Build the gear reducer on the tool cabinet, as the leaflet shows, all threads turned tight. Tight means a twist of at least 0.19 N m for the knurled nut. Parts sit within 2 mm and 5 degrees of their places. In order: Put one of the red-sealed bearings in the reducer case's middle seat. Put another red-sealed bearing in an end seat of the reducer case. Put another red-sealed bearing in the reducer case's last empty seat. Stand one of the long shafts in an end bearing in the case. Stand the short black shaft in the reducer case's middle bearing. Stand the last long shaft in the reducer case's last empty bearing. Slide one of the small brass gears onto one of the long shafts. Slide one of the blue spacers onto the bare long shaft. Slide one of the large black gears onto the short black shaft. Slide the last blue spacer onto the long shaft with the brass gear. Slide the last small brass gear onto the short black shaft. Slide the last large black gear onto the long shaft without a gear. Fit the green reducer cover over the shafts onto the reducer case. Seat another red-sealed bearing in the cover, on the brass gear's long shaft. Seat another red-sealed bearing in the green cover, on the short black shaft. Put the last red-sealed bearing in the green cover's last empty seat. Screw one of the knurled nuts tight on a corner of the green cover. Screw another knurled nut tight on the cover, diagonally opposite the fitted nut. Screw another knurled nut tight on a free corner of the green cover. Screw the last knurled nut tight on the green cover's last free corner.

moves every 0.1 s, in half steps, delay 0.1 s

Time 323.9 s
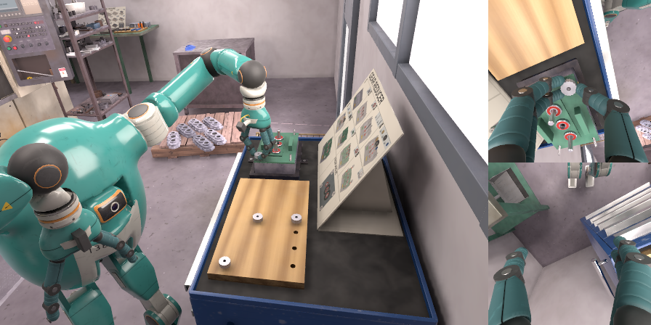C531 R423616349500600500559500581126t500425646i512574647m488574647e370577300 L500624464500600500424500565015t500517645i512484646m488485646e468573531

L500500500500514500500t500502500i500498500m500498500
L498502499502462501500t500503500i500497500m500497500
L498500499502422501500i500497500m500497500
L499500497500400500500t500502500m500497500
L500500500500392500500
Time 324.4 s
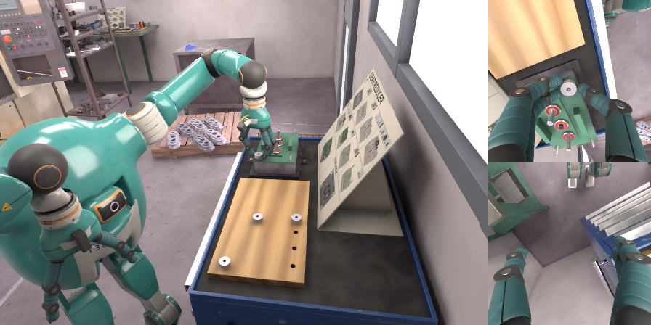C531 R423616349500600500559500581126t500425646i512574647m488574647e369577300 L500624464500600500412499548022t500521645i512481647m488481646e468574531

L500500500500390500500i500498500m500498500
L501500498500390500500t500501500
L499500497500390500500
L501500498500390500500m500499500
L501500498500390500500
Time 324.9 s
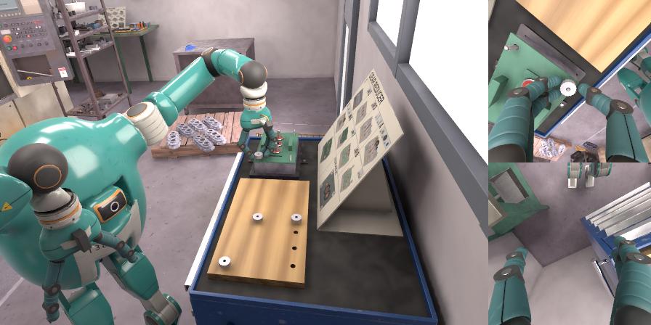C531 R423616349500600500559500581126t500425646i512574647m488574647e369577300 L500624463499600500413500450026t500522645i512479647m488479646e468573531

L501500498500390500500
L503500499500390500500
L503500499500390500500
L502500501500390500500e503506499
L502500501501390498500
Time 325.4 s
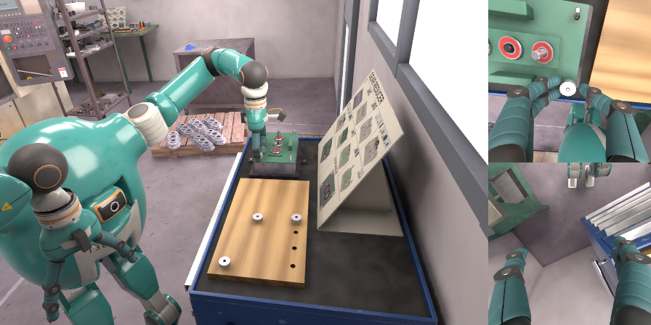C531 R423616349500600500559500581126t500425646i512574647m488574647e369577300 L501625463499600500498500400026t500522645i512479647m488479646e468573531

L502500501501390498500
L502500501500390500500
L502500501499390502500
L502500501500388500500
L499500502500388500500
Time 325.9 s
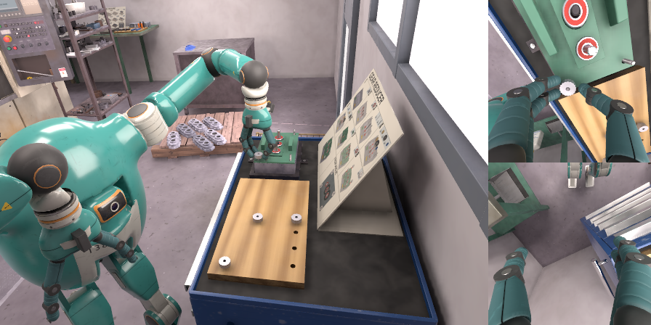C531 R423616349500600500559500581126t500425646i512574647m488574647e370577300 L501624463500600500584500446026t500522645i512479647m488479646e468573531

L499500502500390500500
L501500503500390500500
L502500501500390500500
L499500502500390500500e502506501
L499500502500390500500
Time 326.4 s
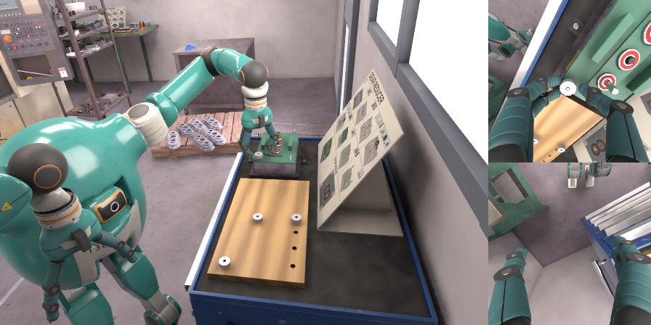C531 R423616349500600500559500581126t500425646i512574647m488574647e370577300 L501625464500600500589500545026t500522645i512479647m488479646e468572531

L497500501500390500500
L497502501500390500500
L497500501500394500500t500496500i500505500m500504500
L499500502500410500500t500495500m500505500
L500500500500432500500i500505500
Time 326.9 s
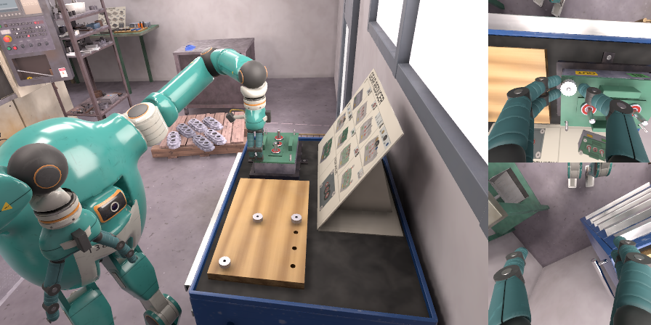C531 R423616349500600500559500581126t500425646i512574647m488574647e370577300 L501624464500600500511500599023t500521645i512480647m488480647e468573531

L500500500500464500500t500495500i500506500m500505500
L500500500500488500500t500501500i500501500m500505500
L500500500t500497499i500503499m500502499
Lt500490496i500507497m500506497
L500500500500504500500t500486495i500510496m500508496
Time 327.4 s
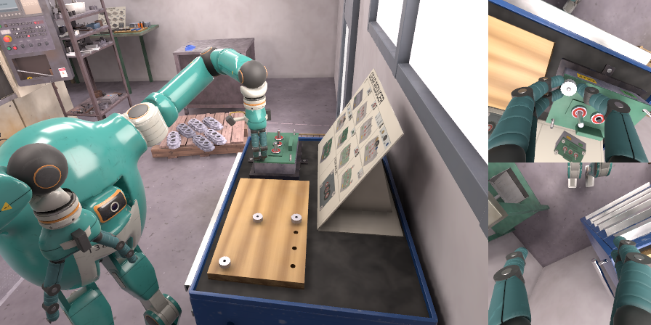C531 R423616349500600500559500581126t500425646i512574647m488574647e370577300 L501624464500600500487500599018t500519646i512484647m488484647e468573531

L502500501500526500500
L502498501500552500500m500509497
L503498499500578500500
L503500499500598500500
L501500498500608500500
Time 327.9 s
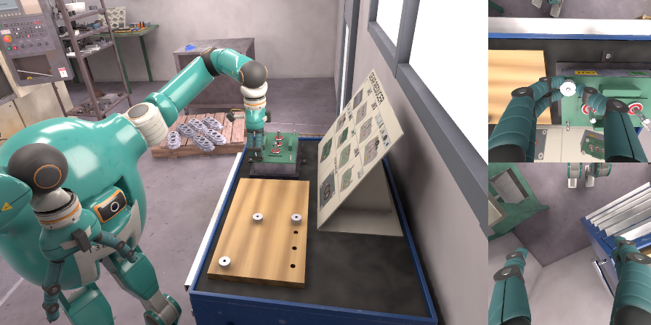C531 R423616349500600500559500581126t500425646i512574647m488574647e370577300 L501625464500600500532500595015t500517645i512484646m488484646e468572531

L501498498500610500500
L502498497500610500500e506506499
L502500497500612500500
L499498497500612500500
L499498497500610500500t500487495i500511496m500510497
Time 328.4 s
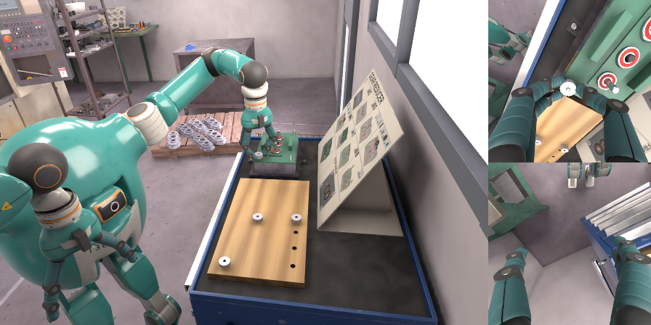C531 R423616349500600500559500581126t500425646i512574647m488574647e369577300 L501625464500600500598500522015t500517645i512484646m488484646e468573531

L499500497500610500500t500489495i500509497m500509497
L499498497500610500500
L499498497500610500500t500487494i500511496m500510496
L497498498500610500500t500489496i500509497m500509497
L497498498500610500500
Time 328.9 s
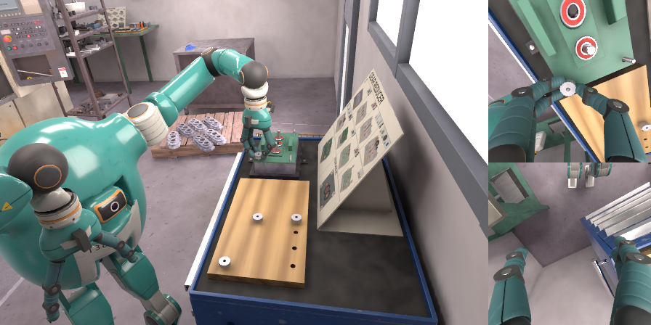C531 R423616349500600500559500581126t500425646i512574647m488574647e369577300 L501625463500600500569500428015t500516645i512484646m488484646e468573531

L497498498500610500500t500488495i500510496
L498498499500610500500t500489496i500510497
L497498501500612500500e502506501
L497498501500612500500
L497498501500610500500
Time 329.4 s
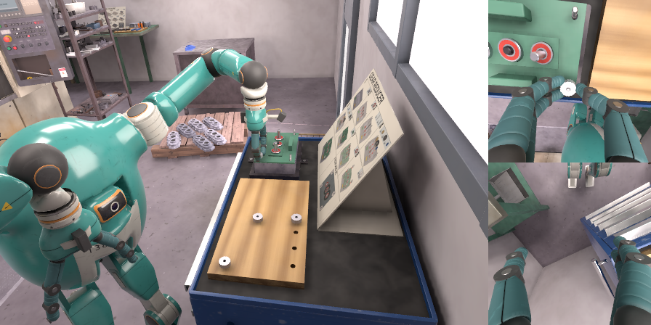C531 R423616349500600500559500581126t500425646i512574647m488574647e369577300 L501625463500600500474500404015t500517645i512485647m488484646e468573531

L497500501500610500500
L497498501500610500500
L499498502500610500500
L499500502500610500500
L499498502500610500500
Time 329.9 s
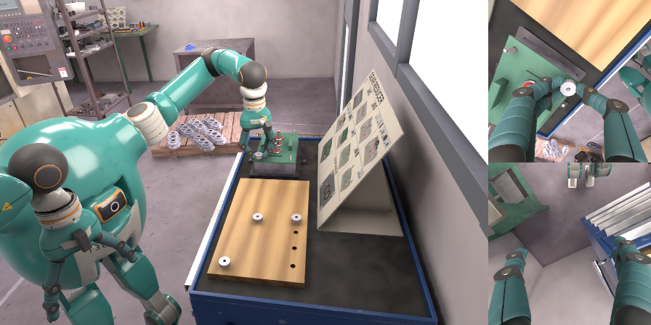C531 R423616349500600500559500581126t500425646i512574647m488574647e370577300 L500625463500600500404500472015t500517645i512485647m488484646e468573531

L501498503500610500500
L501498503500610500500
L501498503500608500500t500491497i500507498m500507498e502506501
L501498503500590500500t500497499i500502499m500502499
L502498501500564500500t500501500i500499500m500499500
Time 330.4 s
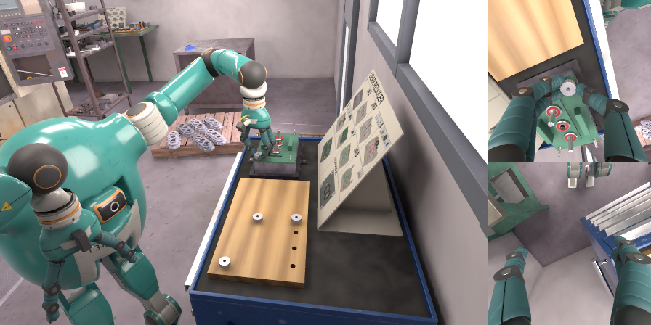C531 R423616349500600500559500581126t500425646i512574647m488574647e369577300 L500625464500600500425500566016t500517645i512484647m488484647e468573531

L500500500500512500500t500502500i500498500m500498500
L500500500500462500500t500503500i500497500m500497500
L498500499500422500500t500504500i500496500m500496500
L498500499500400500500t500503500
L499500497500392500500i500497500
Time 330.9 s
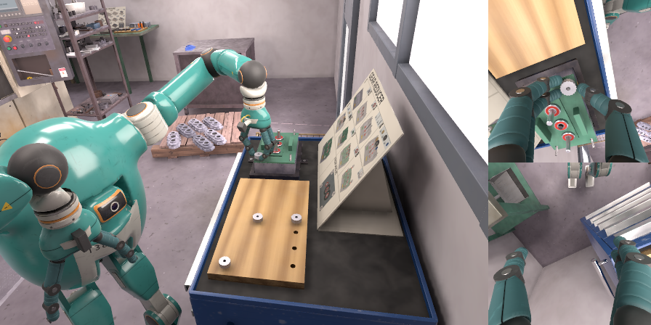C531 R423616349500600500559500581126t500425646i512574647m488574647e369577300 L500624464500600500412500548024t500521646i512480647m488480647e468573531

L499500497500390500500
L501500498500390500500
L501500498500390500500i500500499
L501500498500390500500
L501500498500390500500e506506499
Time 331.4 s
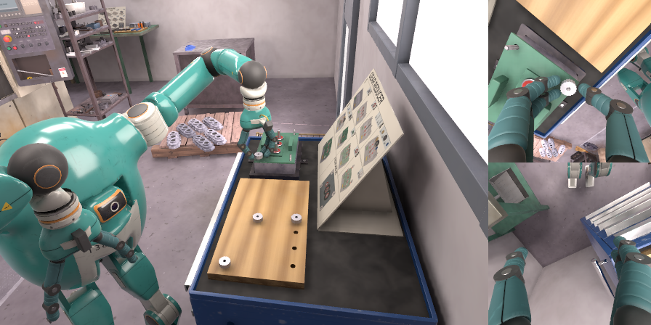C531 R423616349500600500559500581126t500425646i512574647m488574647e370577300 L500625463500600500413500450026t500522646i512478647m488479647e468573531

L501500498500390500500
L501498498500390500500
L502500501500390500500
L502500501500390500500
L502500501500390500500
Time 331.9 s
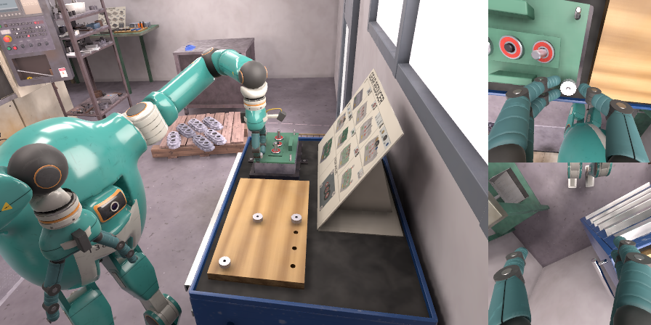C531 R423616349500600500559500581126t500425646i512574647m488574647e369577300 L501624463500600500498500400026t500522646i512479646m488479647e469573531

L502500501500390500500
L503500499500390500500
L502500501500390500500
L502500501500390500500
L501500503500390500500
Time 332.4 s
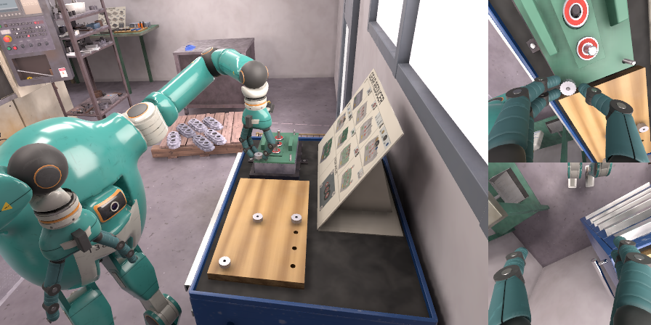C531 R423616349500600500559500581126t500425646i512574647m488574647e369577300 L501625463500600500584500446026t500522646i512479646m488479647e468573531

L499500502500390500500e501508503
L499500502500390500500
L499498502500390500500
L499500502500388500500
L499500502500390500500
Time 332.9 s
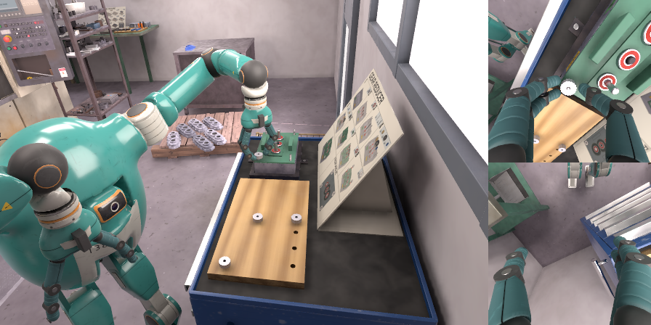C531 R423616349500600500559500581126t500425646i512574647m488574647e370577300 L501624464500600500590500545026t500522646i512479646m488479647e468573531

L499500502500390500500
L499500502500390500500
L499500502500392500500t500495500i500504500m500505500
L498500499500410500500t500494500
L498500499500434500500i500504500m500505500
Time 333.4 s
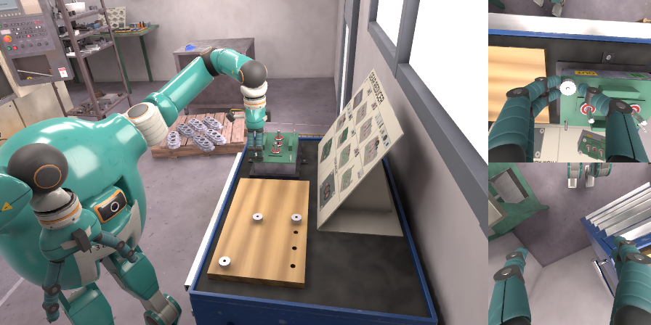C531 R423616349500600500559500581126t500425646i512574647m488574647e370577300 L501624464500600500510500599023t500520646i512480646m488480647e467573531

L500500500500464500500t500494500i500505500m500506500
Lt500499499m500501499
L500500500500498500500t500495498i500502499m500503498
Lt500489495i500506497m500508496
Lt500483493i500511496m500513496
L500500500500504500500i500510496m500511496
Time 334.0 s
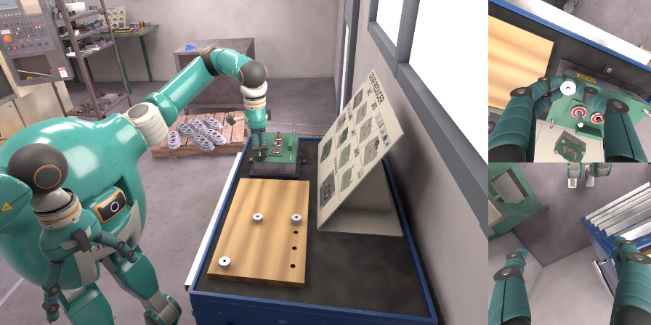C531 R423616349500600500559500581126t500425646i512574647m488574647e370577300 L501624464500600500487500599017t500517646i512483646m488483646e467572531

L500500500500524500500
L501500498500552500500i500510496m500511496
L501500498500580500500i500511496
L501498498500600500500t500487495i500509497m500509497
L501498498500608500500t500488495i500508497m500508497
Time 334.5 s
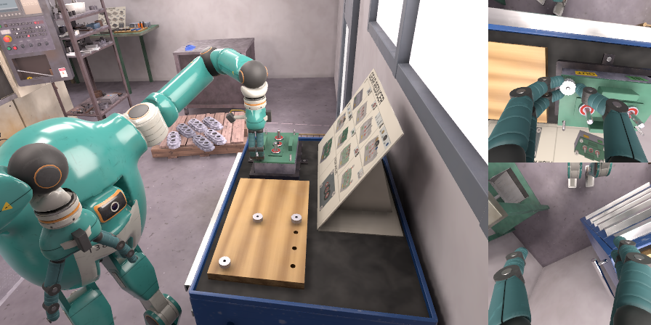C531 R423616349500600500559500581126t500425646i512574647m488574647e370577300 L501625464500600500523500597015t500516645i512483646m488485646e467572531

L499500497500610500500e506506499
L499500497500610500500
L499498497500610500500t500487495i500509497
L498500499500610500500t500485494i500511496m500510497
L498500499500610500500t500488495i500509497m500508498
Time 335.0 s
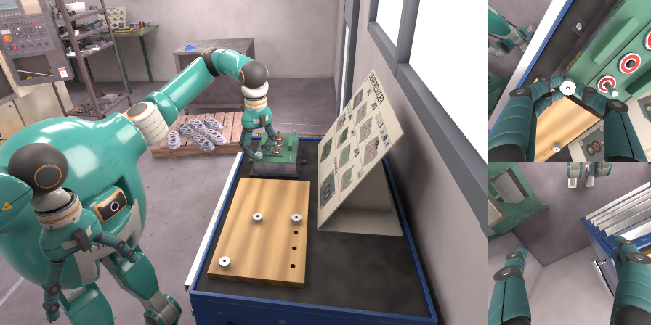C531 R423616349500600500559500581126t500425646i512574647m488574647e369577300 L501625464500600500595500532015t500516645i512483646m488485646e468573531

L498498499500610500500
L498498499500610500500t500486495i500510497m500509497
L498500499500610500500t500488495i500509497m500508497
L498500499500610500500
L497498501500610500500
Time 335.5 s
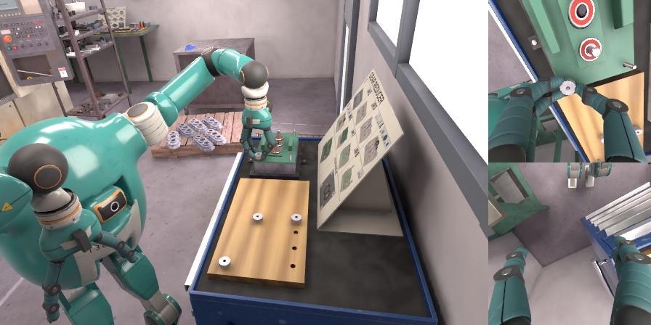C531 R423616349500600500559500581126t500425646i512574647m488574647e369577300 L501625463499600500576500435015t500516645i512483646m488485646e468573531

L499498502500612500500
L499500502500612500500e502506501
L499500502498610499500t500487495
L499498502498610499500t500485494i500511496m500510497
L499500502500610500500t500488495i500509497m500508497
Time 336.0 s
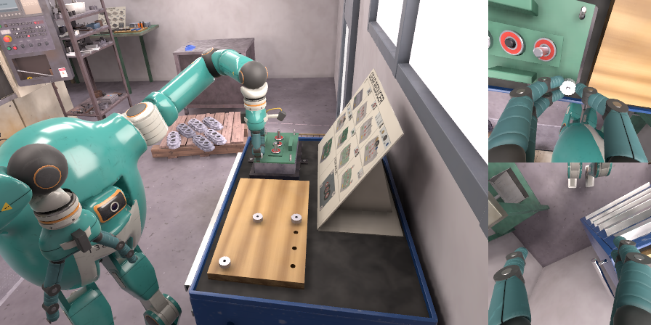C531 R423616349500600500559500581126t500425646i512574647m488574647e370577300 L500625463499600500484500401015t500516645i512483646m488485646e468573531

L500500500501610498500t500486495i500510497m500509497
L500498500500610500500t500485493i500511496m500510496
L499498502500610500500t500486495i500510497m500509497
L502500501500610500500t500485493i500511495m500510496
L502498501500610500500t500488495i500509497m500508497
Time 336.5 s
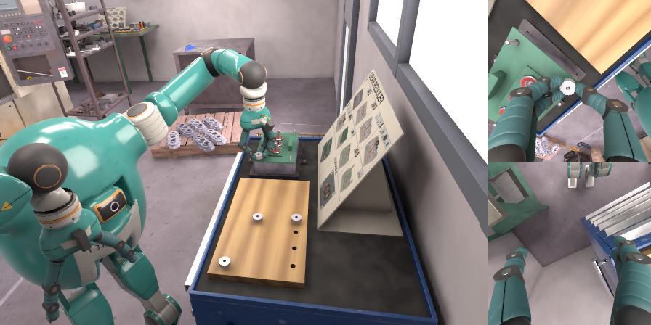C531 R423616349500600500559500581126t500425646i512574647m488574647e370577300 L500625464500600500407500463015t500516645i512483646m488485646e468573531

L502498501499610502500t500487495
L502500501499610502500t500485494i500510496m500509497e501506503
L500498500498608499500t500491497i500507498m500506498
L500498500498590499500t500497499i500502499m500502499
L500500500500564500500t500501500i500499500m500499500
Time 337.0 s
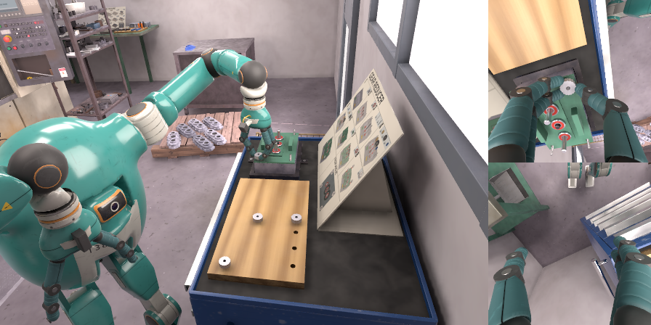C531 R423616349500600500559500581126t500425646i512574647m488574647e370577300 L500625464500600500419500559015t500516646i512483646m488485646e468574531

L499500497502514501500t500502500i500498500m500498500
L499500497500462500500t500503500i500497500m500497500
L498500499500422500500t500503500i500496500m500496500
L498500499500400500500i500498500
L498500499500392500500t500502500
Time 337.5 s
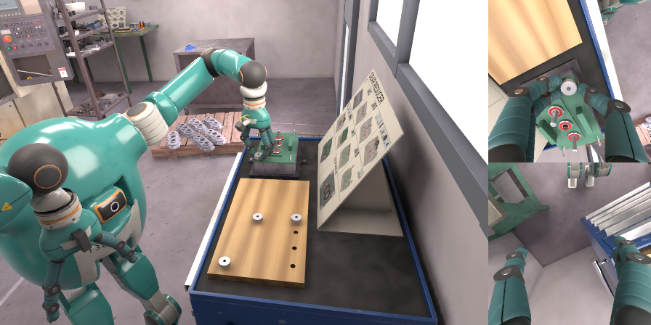C531 R423616349500600500559500581126t500425646i512574647m488574647e370577300 L500625464500600500417500556022t500520646i512480646m488481647e468573531

L501500498500390500500
L501500498500390500500m500499500
L501500498500390500500e506508499
L501500498500390500500
L501498498500390500500i500499500
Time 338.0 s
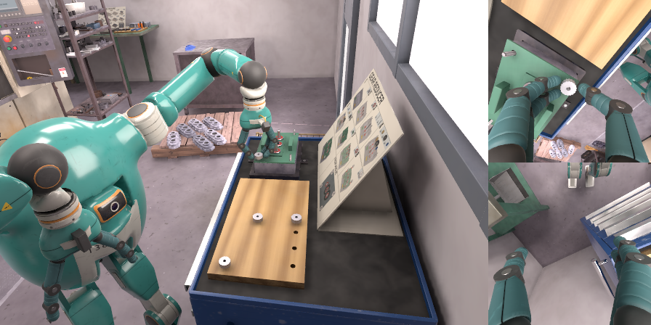C531 R423616349500600500559500581126t500425646i512574647m488574647e370577300 L500625463500600500409500459026t500522646i512479646m488479647e468574531

L500500500500390500500
L501500498500390500500
L503500499500390500500
L503500499500390500500
L502500501500390500500
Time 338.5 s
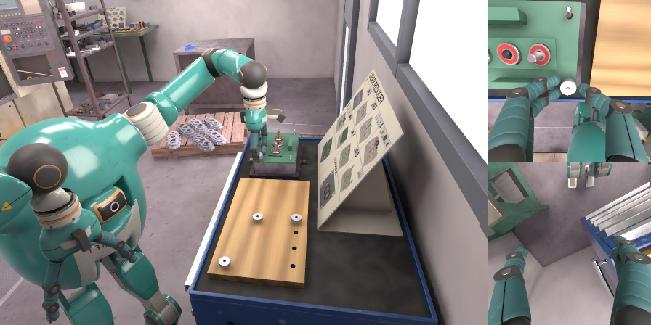C531 R423616349500600500559500581126t500425646i512574647m488574647e370577300 L501624463500600500487500401026t500522646i512478646m488479647e469573531

L502500501500390500500
L502500501500390500500
L502500501500390500500
L502500501500388500500
L501500503500388500500
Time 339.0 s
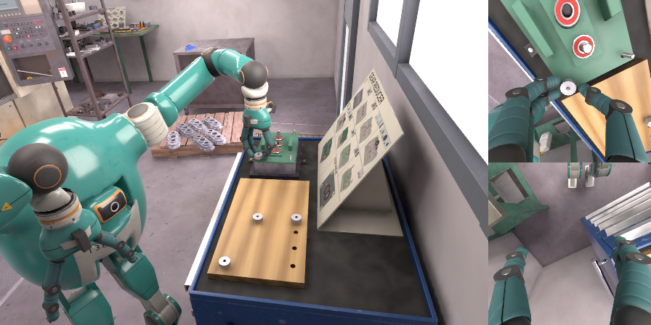C531 R423616349500600500559500581126t500425646i512574647m488574647e370577300 L501624463500600500578500438026t500522646i512478646m488479647e468573531

L501500503500390500500
L499500502500390500500e502506501
L499500502500390500500
L499500502500390500500
L499500502502390501500
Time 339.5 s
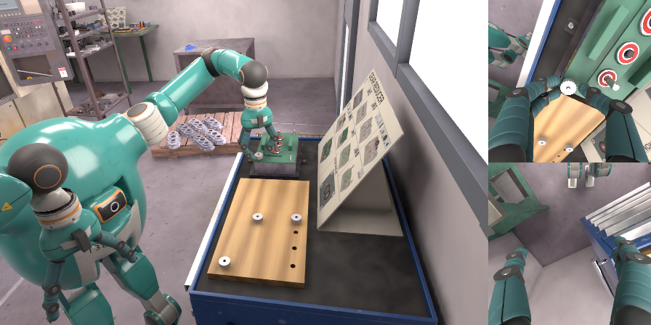C531 R423616349500600500559500581126t500425646i512574647m488574647e370577300 L501624464500600500594500535026t500522646i512478646m488479647e468573531

L499498502500390500500
L497500501500390500500
L497500501500394500500t500495499i500504500m500504500
L498500499500410500500t500494499m500505500
L500500500500432500500t500494500i500504500m500505500
